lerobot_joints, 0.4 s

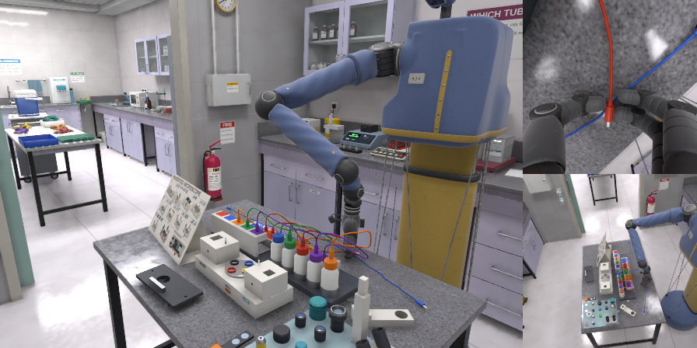R joints 71 31 -120 112 -59 -29 -38, 497 -119 2, 0 -1 -100, -90 -43 1, 14, tips 0 -18 158, 15 21 158, -15 17 160. Torso joints 919. Base. Camera 1669 499 690, -71 -65 -27, -68 74 -1
{"j1.pos": 71.1, "j2.pos": 30.6, "j3.pos": -119.7, "j4.pos": 112.3, "j5.pos": -58.9, "j6.pos": -29.5, "j7.pos": -37.5, "grip.pos": 9, "thumb_x.pos": 0.0, "thumb_y.pos": -17.7, "thumb_z.pos": 158.1, "index_x.pos": 15.2, "index_y.pos": 21.1, "index_z.pos": 157.6, "middle_x.pos": -15.2, "middle_y.pos": 17.1, "middle_z.pos": 159.8, "t1.pos": 918.7, "forward.pos": 0.0, "left.pos": 0.0, "turn_left.pos": 0.0}

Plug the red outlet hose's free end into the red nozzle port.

{"j1.pos": 70.9, "j2.pos": 30.8, "j3.pos": -119.7, "j4.pos": 112.1, "j5.pos": -58.3, "j6.pos": -29.7, "j7.pos": -38.1, "grip.pos": 8, "thumb_x.pos": 0.0, "thumb_y.pos": -16.4, "thumb_z.pos": 157.3, "index_x.pos": 15.2, "index_y.pos": 21.1, "index_z.pos": 159.6, "middle_x.pos": -15.2, "middle_y.pos": 12.9, "middle_z.pos": 159.1, "t1.pos": 918.4, "forward.pos": 0.0, "left.pos": 0.0, "turn_left.pos": 0.0}
